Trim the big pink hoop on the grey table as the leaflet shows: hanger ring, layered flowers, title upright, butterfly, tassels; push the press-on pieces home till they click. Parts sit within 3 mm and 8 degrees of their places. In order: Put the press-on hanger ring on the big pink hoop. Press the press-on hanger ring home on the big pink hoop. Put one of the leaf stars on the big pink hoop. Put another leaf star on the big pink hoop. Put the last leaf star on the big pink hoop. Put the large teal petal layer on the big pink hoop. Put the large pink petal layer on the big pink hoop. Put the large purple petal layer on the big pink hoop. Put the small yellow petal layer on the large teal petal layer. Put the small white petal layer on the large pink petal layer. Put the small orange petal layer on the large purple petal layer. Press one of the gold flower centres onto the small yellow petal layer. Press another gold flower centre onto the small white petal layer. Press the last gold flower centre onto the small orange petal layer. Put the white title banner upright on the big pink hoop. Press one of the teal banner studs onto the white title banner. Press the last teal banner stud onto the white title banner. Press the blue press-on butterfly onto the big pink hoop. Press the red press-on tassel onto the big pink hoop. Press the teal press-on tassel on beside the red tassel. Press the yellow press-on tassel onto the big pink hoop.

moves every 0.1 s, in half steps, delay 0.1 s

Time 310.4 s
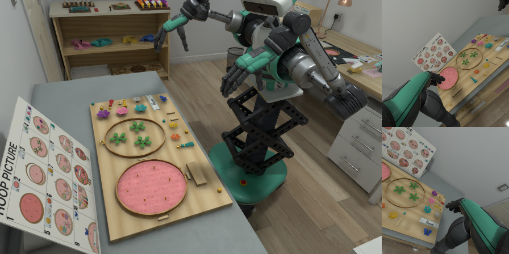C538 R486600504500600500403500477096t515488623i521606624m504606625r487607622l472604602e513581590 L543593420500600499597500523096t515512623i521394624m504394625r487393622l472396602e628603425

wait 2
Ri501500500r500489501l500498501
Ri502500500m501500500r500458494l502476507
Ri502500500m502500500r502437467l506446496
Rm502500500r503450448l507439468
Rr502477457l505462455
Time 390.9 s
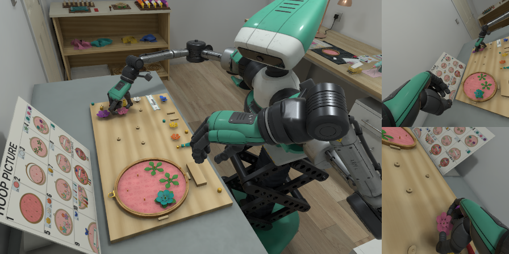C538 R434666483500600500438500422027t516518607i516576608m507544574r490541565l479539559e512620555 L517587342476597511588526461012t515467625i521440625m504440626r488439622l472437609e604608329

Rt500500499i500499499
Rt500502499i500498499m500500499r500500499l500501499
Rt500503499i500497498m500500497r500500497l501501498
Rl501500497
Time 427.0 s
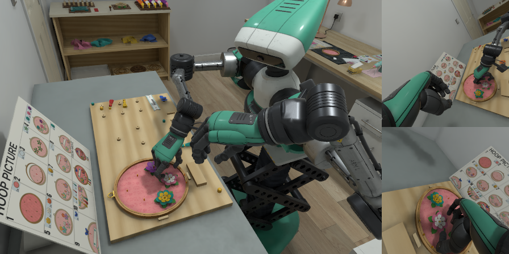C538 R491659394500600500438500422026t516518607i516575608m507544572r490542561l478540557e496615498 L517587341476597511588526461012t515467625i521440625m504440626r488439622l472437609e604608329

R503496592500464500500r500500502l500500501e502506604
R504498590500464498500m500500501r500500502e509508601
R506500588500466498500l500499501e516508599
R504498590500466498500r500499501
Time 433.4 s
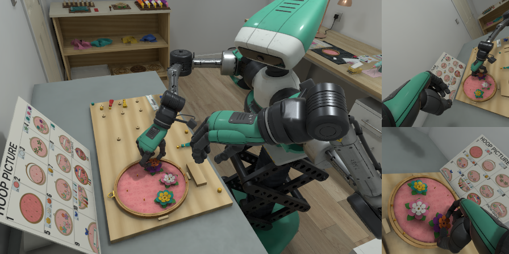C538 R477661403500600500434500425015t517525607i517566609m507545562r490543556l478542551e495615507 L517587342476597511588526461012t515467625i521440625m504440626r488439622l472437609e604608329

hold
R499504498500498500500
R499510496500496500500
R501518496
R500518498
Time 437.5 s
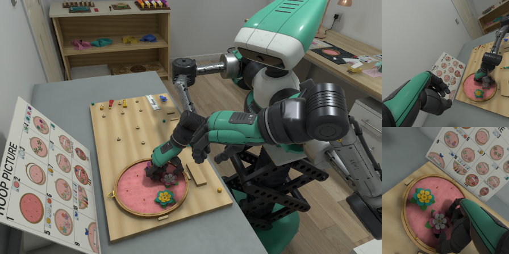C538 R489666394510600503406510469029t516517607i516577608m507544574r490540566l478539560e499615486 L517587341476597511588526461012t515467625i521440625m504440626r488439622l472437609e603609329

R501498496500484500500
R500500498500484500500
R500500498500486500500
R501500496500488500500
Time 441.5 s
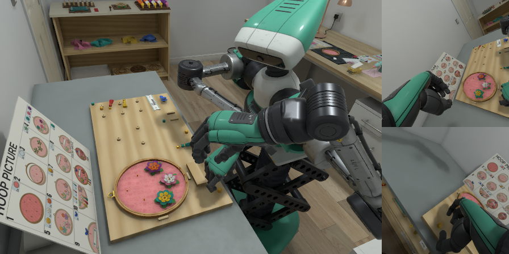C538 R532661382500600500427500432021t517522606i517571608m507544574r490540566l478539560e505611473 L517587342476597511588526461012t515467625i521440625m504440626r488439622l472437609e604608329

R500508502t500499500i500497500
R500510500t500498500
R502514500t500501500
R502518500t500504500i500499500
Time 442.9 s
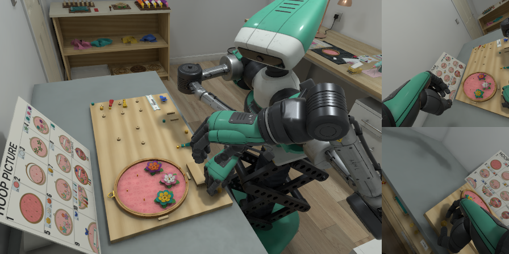C538 R532667382500600500427500432012t517528606i517567608m506543574r490540566l479539559e505615473 L517587342476597511588526461012t515467625i521440625m504440626r488439622l472437609e604608329

Ri501495500
Rt500502500i500495500
Ri500495500
Rt500501500i501495500
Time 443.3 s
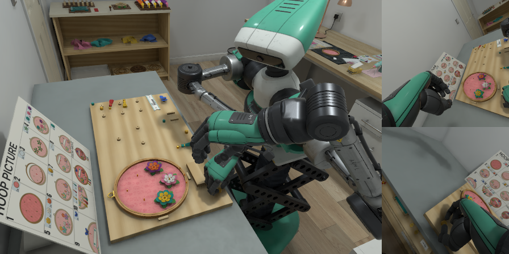C538 R532667382500600500427500432004t518533606i518560608m506543574r490540566l479539559e505615473 L517587342476597511588526461012t515467625i521440625m504440626r488439622l472437609e604608329

Rt500503500i501495500
Rt500503500i501495500
Rt500501499i500498499
Rt500504497i500496496m500500498r500500498l500500498
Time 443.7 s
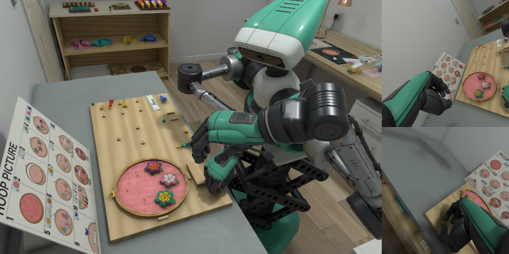C538 R532666382500600500427500432002t518533607i519557609m506543574r490540566l479539559e505615473 L517587342476597511588526461012t515467625i521440625m504440626r488439622l472437609e604608329

Rt501506496i501494495m500500497r500500497
Ri501494496m500500497l501500497
Rt501507497i502492497m500500497r500500497
Rm500500497r500500497l501500498
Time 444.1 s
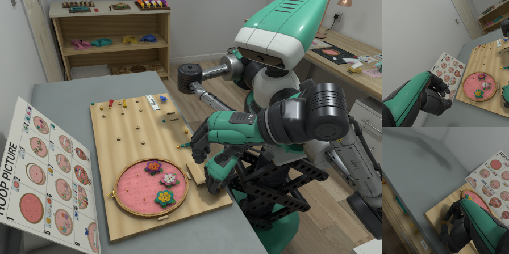C538 R532667382500600500427500432002t518534606i518557608m506543571r490540563l479539557e505615473 L517587341476597511588526461012t515467625i521440625m504440626r488439622l472437609e604608329

Rm500500497r500500497l500500498
hold
Ri500493495m500500497r500500497l500500498
R498490500
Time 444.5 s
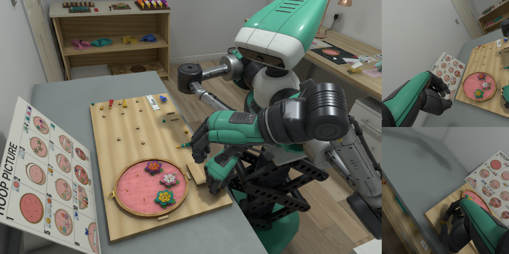C538 R532667382500600500427500432002t518533607i520557609m506543568r490540560l479539554e505615473 L517587342476597511588526461012t515467625i521440625m504440626r488439622l472437609e604608329

R498468500m500500497r500501498l500501498
R479454495
R445452488i501493496m500501498r499501499
R414464480
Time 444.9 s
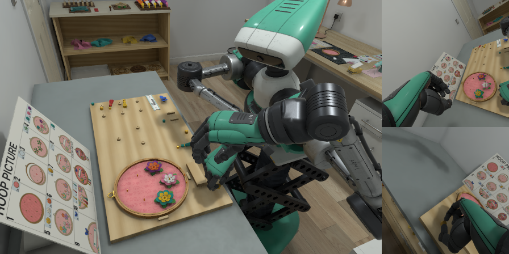C538 R529660382500600500427500432002t518533607i518557608m506544565r491541558l479540552e505613473 L517587341476597511588526461012t515467625i521440625m504440626r488439622l472437609e604608329

R399482476t500507496m500501498r500501499l500501499e492492514
R393494473e496496509
R392498472e499500504
R397498474r499501499l500501499e502504499
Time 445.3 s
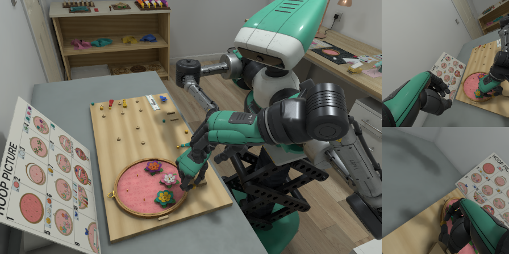C538 R507656376501600501427501432002t518533607i518557608m506545562r490541557l478541551e503612476 L517587341476597511588526461012t515467625i521440625m504440626r488439622l472437609e603608329

R408502478e504506493
R432508484e504506493
R461516490
R487516495
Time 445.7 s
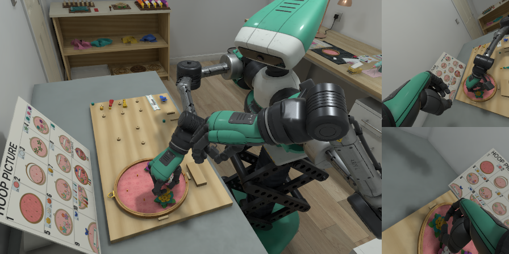C538 R490657372501600501427501432002t518533607i518557608m506545562r490542556l478542551e504612475 L517587341477597511588526461012t515467625i521440625m504440626r488439622l472437609e604608329

hold
R500502500
hold
hold
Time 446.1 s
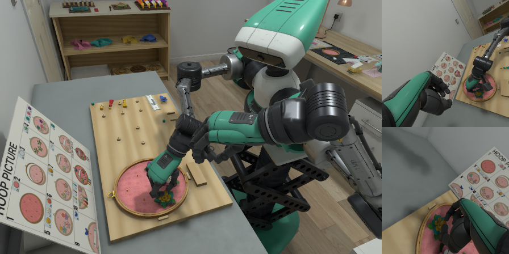C538 R489659372500600500427500432002t518533607i518557608m506545562r490542556l478542551e504614474 L517587342476597511588526461012t515467625i521440625m504440626r488439622l472437609e604608329

hold
R500504500
R500510500
R500516500
R500516500
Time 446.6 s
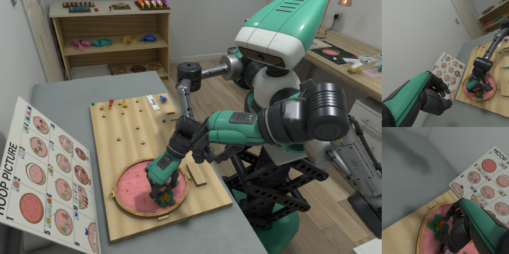C538 R489661372500600500427500432002t518533607i518557608m506545562r490542556l478542551e504614474 L517587342476597511588526461012t515467625i521440625m504440626r488439622l472437609e604608329

R500510500
hold
hold
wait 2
R500500500t501511493i502490494m500500501l500500501
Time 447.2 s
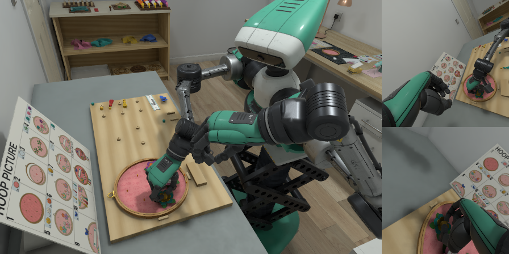C538 R489663371500600500427500432002t518533607i518557608m506545562r490542556l478542551e504615474 L517587342476597511588526461012t515467625i521440625m504440626r488439622l472437609e604608329

R500504500t501516490i503485491
R500508500r500501500
R502512500t502517490i504484490
R502518500i503484490l501500500
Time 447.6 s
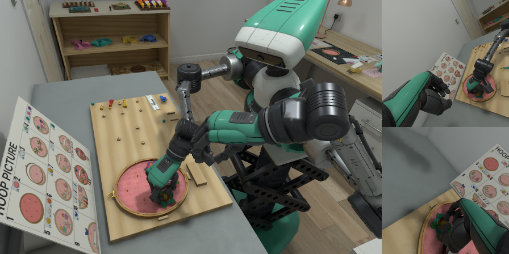C538 R489663371500600500427500432002t518534607i519557609m506545563r490543556l478542551e504616474 L517587342476597511588526461012t515467625i521440625m504440626r488439622l472437609e604608329

R500520502
R500520502
hold
R500510500
R500502500
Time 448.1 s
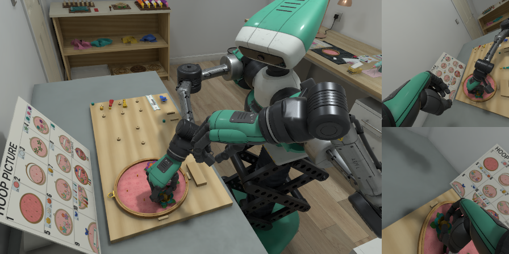C538 R489664372500600499427499432002t517534606i518557608m506545563r490543556l478542551e504616474 L517587342476597511588526461012t515467625i521440625m504440626r488439622l472437609e604608329

R500496500
R500494500
R500492500
hold
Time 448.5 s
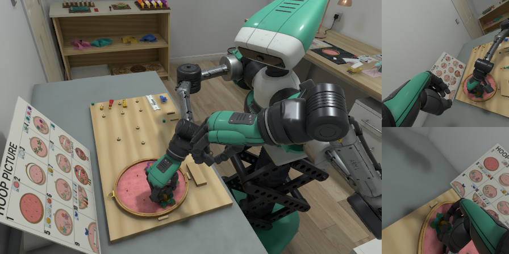C538 R489663371500600500427500432002t517534607i518557609m506545563r490543556l478542551e504616474 L517587341477597511588526461012t515467625i521440625m504440626r488439622l472437609e604608329

hold
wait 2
R502502500t501509495i502491495
R502506500t499500500i500499500
Rt500499500i500501500
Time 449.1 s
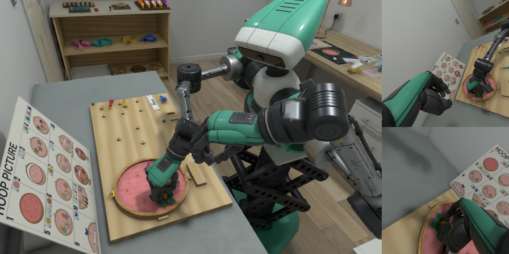C538 R489663371500600500427500432002t517534607i518557609m506545563r490543556l478542551e504616474 L517587341476597511588526461012t515467625i521440625m504440626r488439622l472437609e604608329

R500498502t500498500i500502500
Rt500497500i499503500
R500494502t500495500i499507500m500499503r500499502l500499501
R502480509500496500500t500494500i499509499m500499506r500498504l501498505
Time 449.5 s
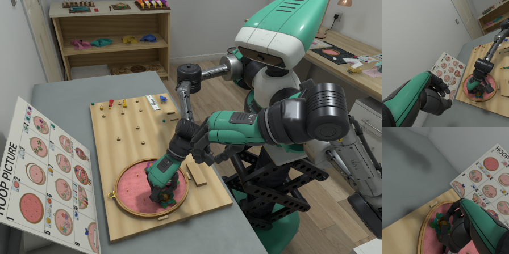C538 R489663372500600500427500432005t517532607i518559609m506545563r490543556l478542551e504616474 L517587341476597511588526461012t515467625i521440625m504440626r488439622l472437609e604608329

R506468524500492500500t500497500i499506499m500500506r500499503l500499503
R512474559500484500500m500500506r500499506l501498503e469486562
R516486591500476500500m500500505l501498503e462494600
R517496610500472500500r500499505e466504617
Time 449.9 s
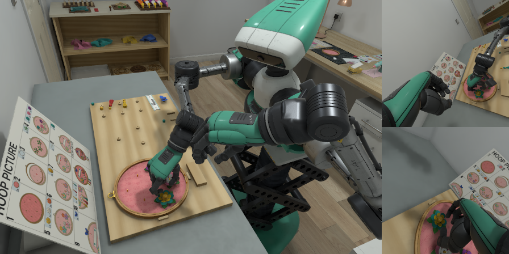C538 R490658377500600500431500427013t517527607i517566608m506544570r490541561l478540555e501614481 L517587341476597511588526461012t515467625i521440625m504440626r488439622l472437609e604608329

R520496613500470500500m500500502r500500502l500500502e477506622
R523500611502470499500r500500502l500500501e486510618
R521500611502468499500m500500501l500500501e498508619
R521502611502468499500l500500501e508508620
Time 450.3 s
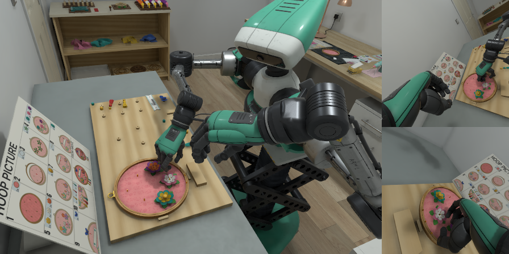C538 R494657401499600499448499415013t517527607i517567608m506544574r490540565l479539558e495615507 L517587342476597511588526461012t515467625i521440625m504440626r488439622l472437609e604608329

R521498611500470498500e519506619
R521500611500470498500e530508617
R520500613502470499500e540506616
R520500613502468499500e551502614
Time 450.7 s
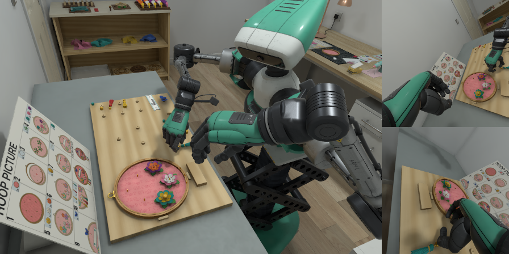C538 R499657424499600499468499405013t517527607i517567608m506544574r490540566l478539559e499617532 L517587342476597511588526461012t515467625i521440625m504440626r488439622l472437609e604608329

R520500608500470498500
R518502598500472498500
R516506583502476499500
R511512554502484499500
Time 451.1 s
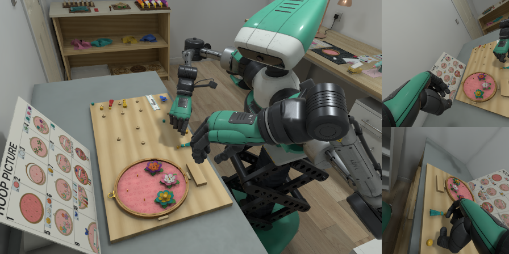C538 R503657447499600499489499401013t517527607i517567608m506544574r490540566l478539559e511617555 L517587342476597511588526461012t515467625i521440625m504440626r488439622l472437609e604608329

R505518528
R501514511
hold
hold
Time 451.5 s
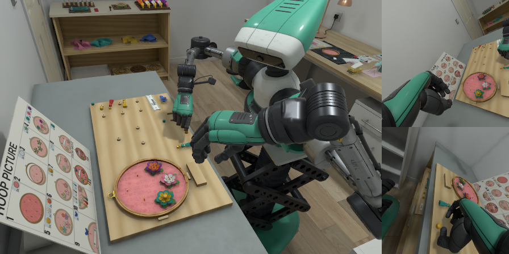C538 R504660454499600500496500400013t517527607i517567608m506544574r490540566l478539559e517618561 L517587342476597511588526461012t515467625i521440625m504440626r488439622l472437609e604608329

hold
hold
R500512500
R500524502
R500526502500498500500
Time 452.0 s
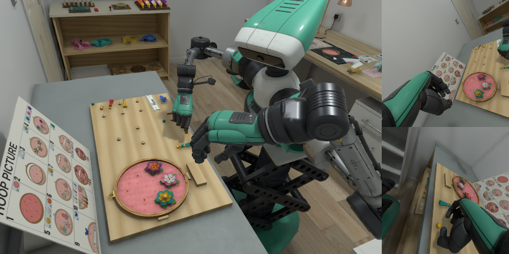C538 R504661454500600500496500400013t517527607i517567608m506544574r490540566l478539559e517618561 L517587342476597511588526461012t515467625i521440625m504440626r488439622l472437609e604608329

R500524502
R500518500500500500500
R500510500
R502504500
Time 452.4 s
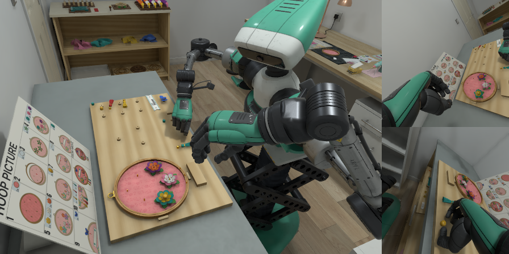C538 R504666455500600500497500400013t517527607i517567608m506544574r490540566l478539559e518620561 L517587342476597511588526461012t515467625i521440625m504440626r488439622l472437609e604608329

hold
R500500500
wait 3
Rt500505500i501495500
hold
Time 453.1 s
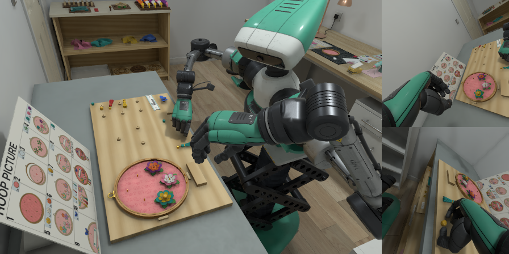C538 R504667455500600500497500400013t517527607i517567608m506544574r490540566l478539559e518620561 L517587342476597511588526461012t515467625i521440625m504440626r488439622l472437609e604608329

Ri501494500
Ri500494500
Rt500501500i500495500
Rt500502499i501494499
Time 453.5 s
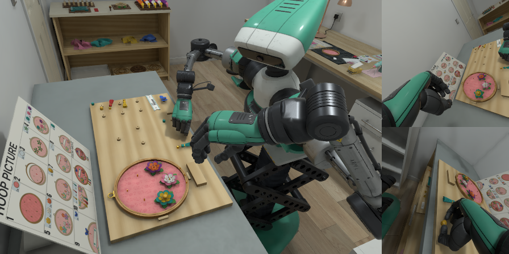C538 R504667455500600500497500400005t517532607i518560608m506544574r490540566l478539559e518620561 L517587342476597511588526461012t515467625i521440625m504440626r488439622l472437609e604608329

Rt500503499i501494499
Ri500497500
Rt500502498i500498498
Rt501505497i501496497m500500497r500500497l501501498
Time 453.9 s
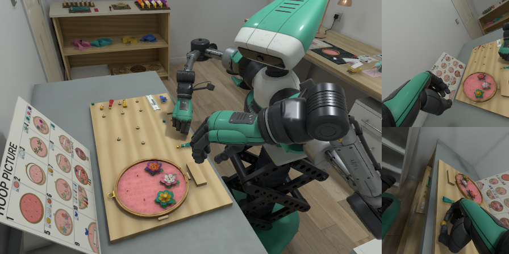C538 R504667455500600500497500400002t517532607i519556609m506544574r490540566l478539559e518620561 L517587342476597511588526461012t515467625i521440625m504440626r488439622l472437609e604608329

Rt501506497i501494496l501501497
Rm500500497r500500497
Rm500500497r500500497l501501498
Rm500500497r500500497l501501498
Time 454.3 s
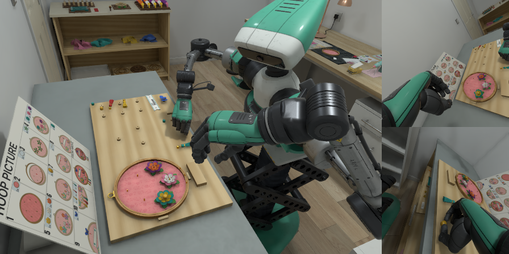C538 R504667455500600500497500400002t518533607i518557608m506544571r490540563l479539556e518620561 L517587342476597511588526461012t515467625i521440625m504440626r488439622l472437609e604608329

Rm500500497l500500498
Rm500500497r500500497l500500498
hold
R500488500m500500497r500501497l500501498
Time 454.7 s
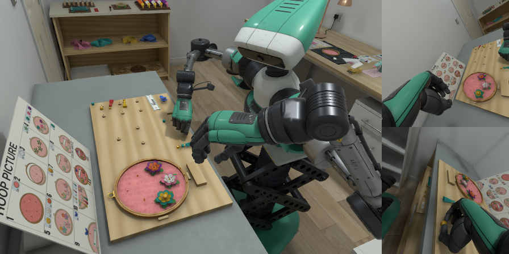C538 R504667455500600500497500400002t518533607i518557608m507544567r490540560l479540554e518620561 L517587342476597511588526461012t515467625i521440625m504440626r488439622l472437609e604608329

R500468498
R497456479500504500500m500500497r500501498l500501498
R491454446500512500500e454482453
R484464417500520500500e438482426
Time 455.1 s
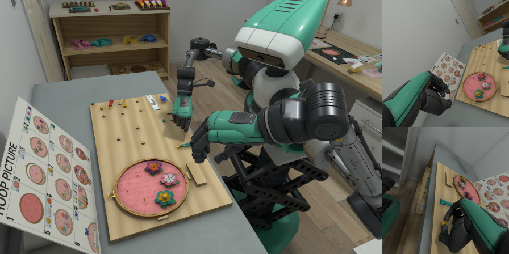C538 R504661453500600500496500400002t518533607i518557608m507544564r490541557l478541552e516619560 L517587342476597511588526461012t515467625i521440625m504440626r488439622l472437609e604608329

R478480401500524500500m500501499r500501499e435490407
R478492395500524500500e440494398
R480500394500524500500e449496394
R479500391500526502500e459494388
